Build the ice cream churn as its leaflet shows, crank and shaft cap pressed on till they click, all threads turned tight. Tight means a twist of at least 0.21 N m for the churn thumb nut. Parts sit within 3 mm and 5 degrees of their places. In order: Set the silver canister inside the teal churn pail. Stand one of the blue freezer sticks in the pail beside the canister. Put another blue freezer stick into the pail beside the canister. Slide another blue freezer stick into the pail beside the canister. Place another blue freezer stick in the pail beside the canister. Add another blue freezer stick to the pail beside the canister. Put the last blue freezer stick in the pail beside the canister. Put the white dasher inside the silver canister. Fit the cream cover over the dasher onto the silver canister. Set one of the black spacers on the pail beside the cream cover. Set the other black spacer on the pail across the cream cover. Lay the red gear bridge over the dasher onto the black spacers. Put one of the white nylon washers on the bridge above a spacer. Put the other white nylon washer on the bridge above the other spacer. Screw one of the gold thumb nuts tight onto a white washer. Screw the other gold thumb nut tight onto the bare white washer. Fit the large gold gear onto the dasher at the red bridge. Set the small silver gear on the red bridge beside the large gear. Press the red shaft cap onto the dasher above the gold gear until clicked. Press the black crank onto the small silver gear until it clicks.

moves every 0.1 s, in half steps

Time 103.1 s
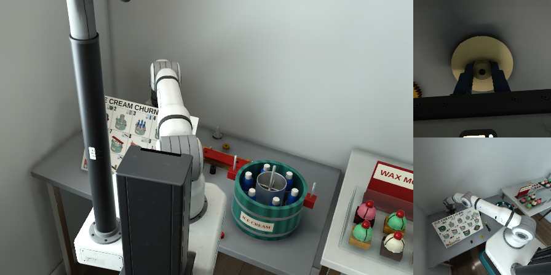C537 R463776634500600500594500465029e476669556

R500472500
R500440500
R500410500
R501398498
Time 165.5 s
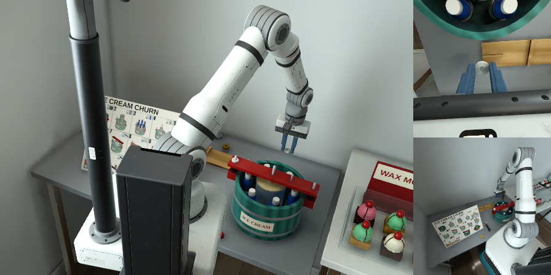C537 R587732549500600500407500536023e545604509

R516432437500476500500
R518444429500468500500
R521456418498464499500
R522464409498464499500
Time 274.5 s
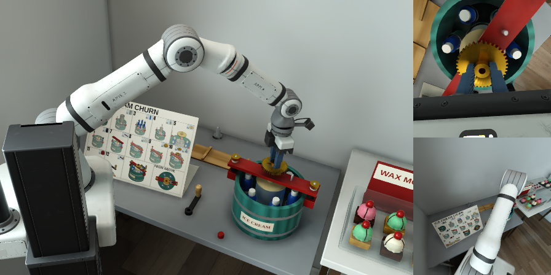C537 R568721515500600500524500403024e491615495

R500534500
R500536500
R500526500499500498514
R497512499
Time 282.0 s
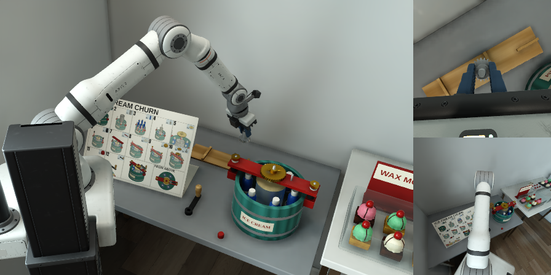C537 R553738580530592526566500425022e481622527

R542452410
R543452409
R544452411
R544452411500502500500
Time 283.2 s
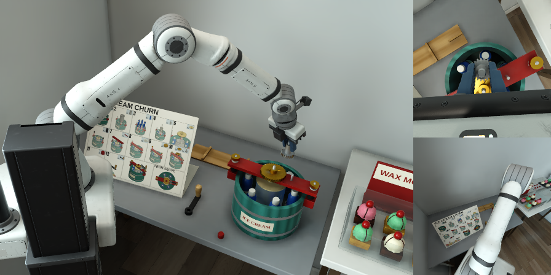C537 R581708522529592525565500424022e486607492

R540476415
R527502444
R512522477
R502524496
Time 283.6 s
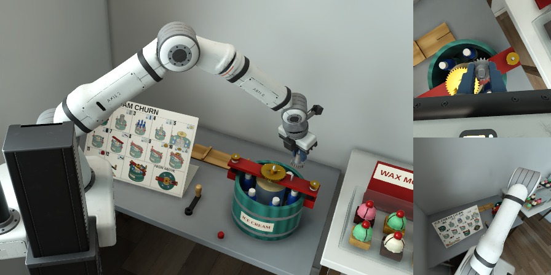C537 R586710512529592525565500424022e489610486

R501516497
R501508497
hold
R500500500
hold
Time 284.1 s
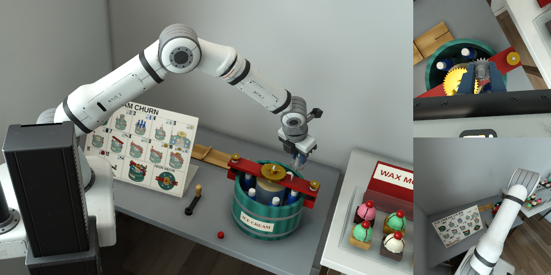C537 R587712511529592525565500424022e490611485

hold
hold
R488510491
R478522483
R482522485
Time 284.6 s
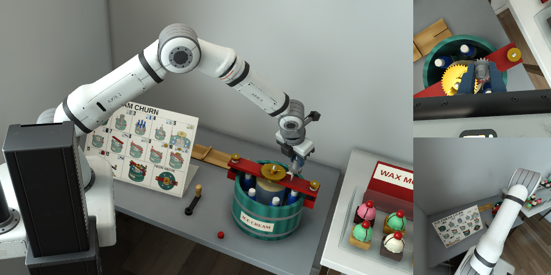C537 R584714509530592525565500424022e489610485

R491518493
R497518499
R498516501
hold
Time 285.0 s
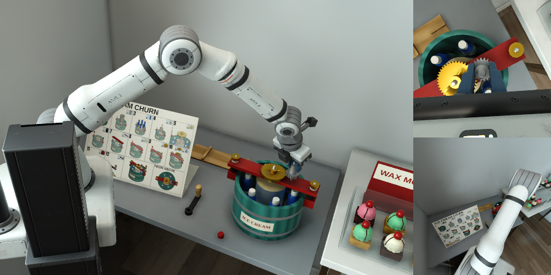C537 R584718509530592525565500424022e490611484

R497502499
hold
hold
R497512499
R497524499
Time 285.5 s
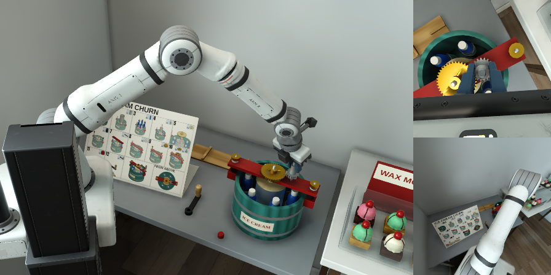C537 R584719509530592526565500424022e491612484

R497530499
R497522499
R496510498
hold
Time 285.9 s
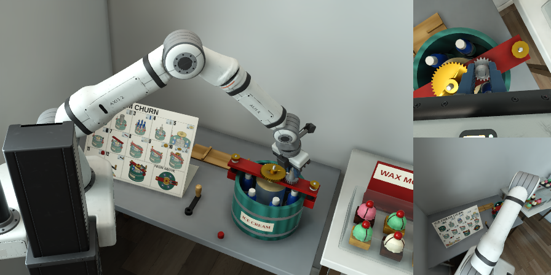C537 R584724509530592526565500424022e492614485

hold
R500498500500500500500
hold
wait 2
R497500499500500500513
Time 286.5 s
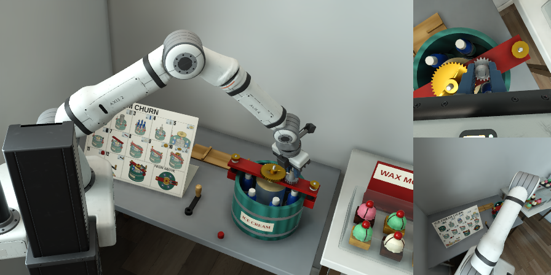C537 R584724509530592526565500424022e492614485

hold
hold
hold
hold
hold
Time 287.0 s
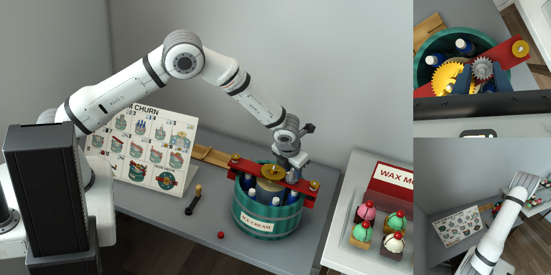C537 R583724509530592526565500424035e492614485

R498474501
R497446499500500500510
R485426495499502503500
R469428488496502505500
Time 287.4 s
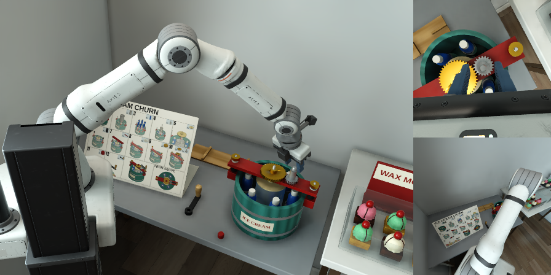C537 R582714508530592525565500424045e488609484

R443470478492502510500
R419518469489504513500
R409546466489504516500
R409552466489504516500
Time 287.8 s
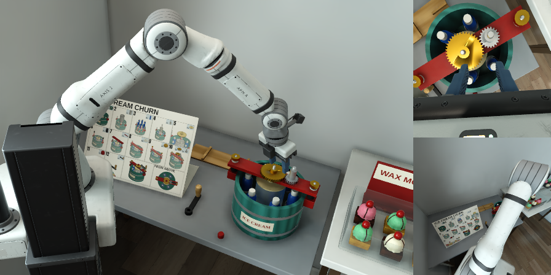C537 R567714502522596518563500422045e481601483

R411554467489504516500
R411554467489504516500
R413556468488504514500
R416560469488504514500
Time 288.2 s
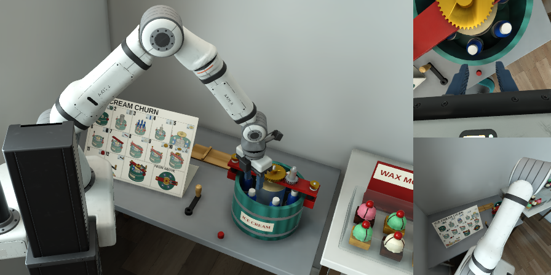C537 R548726495512599509560500420045e480599482

R423568472487504517500
R431576474487504517500
R443586478491502512500
R455592483
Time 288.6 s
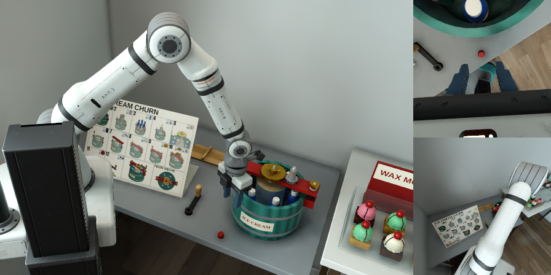C537 R533743489501600501558500419045e485605483

R467594487499500503500
R476590491
R488574496
R496554498
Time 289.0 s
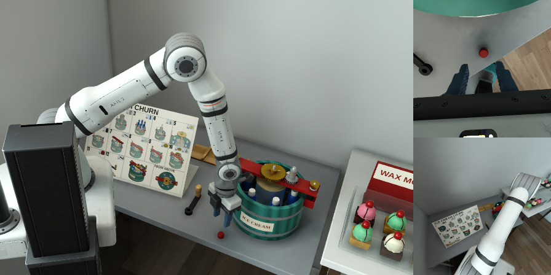C537 R528762487500600501558500419045e494617483

R500528500
R500510500
hold
hold
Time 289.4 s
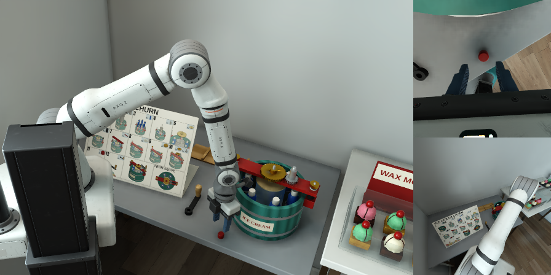C537 R528766487500600501558500419045e496620483

R502518499
R503536498
R504544500
R503542501
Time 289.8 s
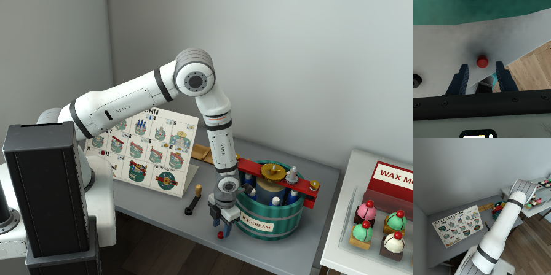C537 R528773487500600500558500419045e499625483

R500538500
R502532499
R500520500
hold
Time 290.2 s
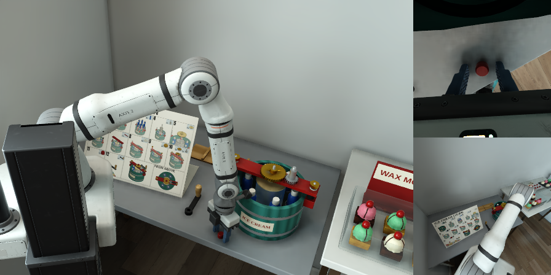C537 R528779487500600501558500419045e502631484

hold
R500498500500500500460
R500500500500500500460
R499500498500500500460
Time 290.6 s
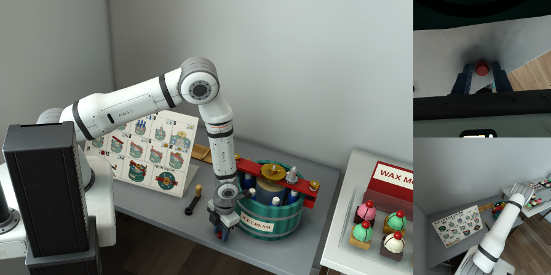C537 R528779487500600500558500419029e502631484

R500500500500500500466
hold
hold
hold
hold
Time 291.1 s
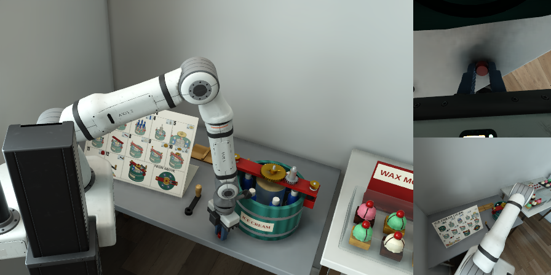C537 R528779487500600501558500419021e502631484

R500474500
R500446500
R499418498
R500406500
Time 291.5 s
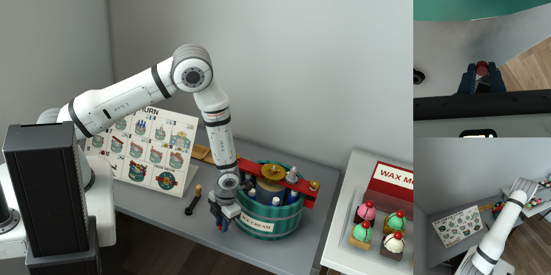C537 R528766487501600501558500419021e498622483

R504398502
R509398507
R517400513
R528404520
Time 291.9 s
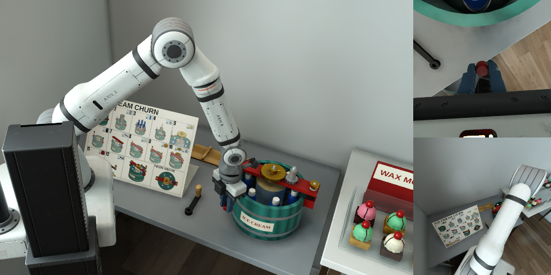C537 R531744489501600501558500419021e486606483

R540410527498502501500
R548418534
R559426540500502500500
R565434543
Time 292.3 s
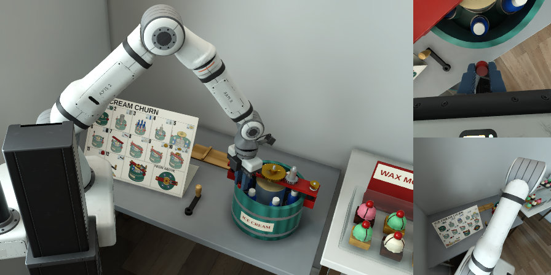C537 R542726496500600500557500418021e480600486

R571444548
R575450551500502500500
R576452553
R575454551
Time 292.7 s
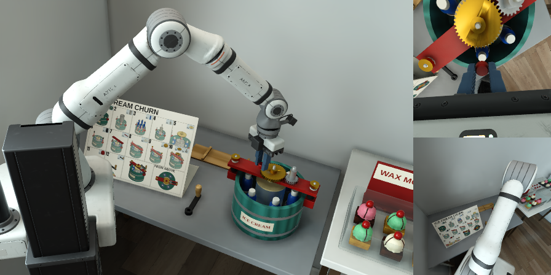C537 R558715507500600500556500417021e483603490

R575466551502502499500
R570482547
R546504531
R520520514
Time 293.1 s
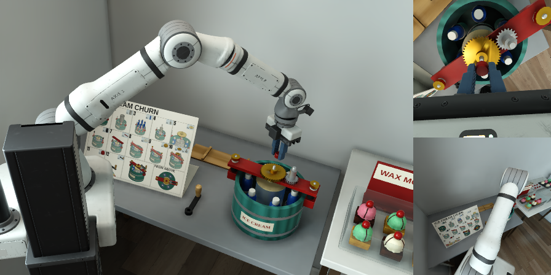C537 R570713516500600500556500417021e489612495

R505522504
R501516502
R501508502
R500504500
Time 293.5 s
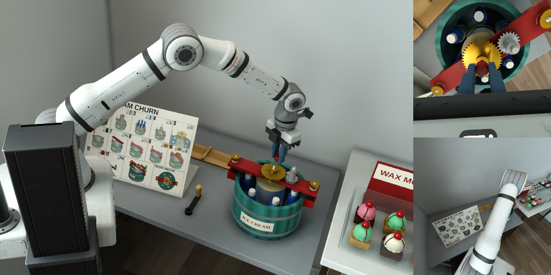C537 R570716516500600500556500417021e491614495

hold
hold
hold
R493512497
R487526494
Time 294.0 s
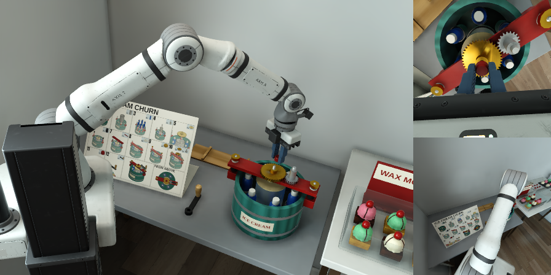C537 R570717516500600500556500417021e491614495

R490526495
R495520496
R499516498
R500514500
